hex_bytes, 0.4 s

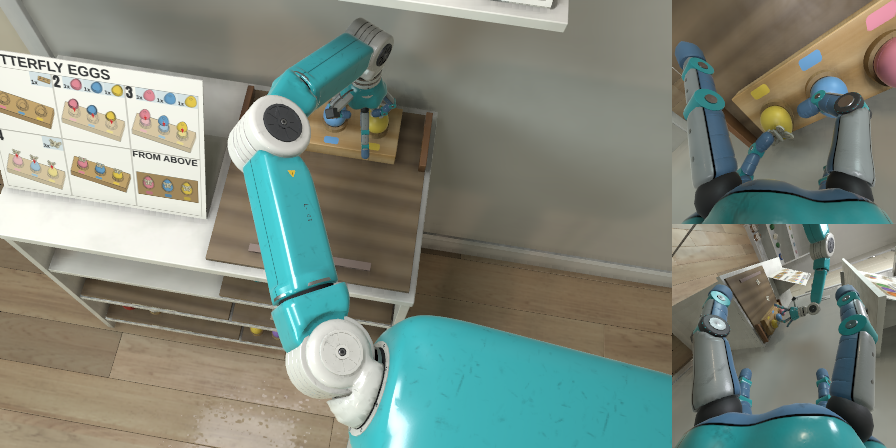R 551 839 424, -94 29 16, 4 -38 92, 126, tips 0 -73 123, 72 0 123, 0 72 123, -72 0 123. L 66 1105 707, 1 100 -1, -100 1 -6, 40, tips 0 27 111, 92 0 112, 0 -26 111, -94 0 111. Base. Camera 1221, 1 92 40, 100 -1 0

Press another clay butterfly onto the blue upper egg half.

8008008008008008000008008008008008008008008008008008008009C3B7585E7FF7F128DAFD800800800800800800800800800800800800800800800
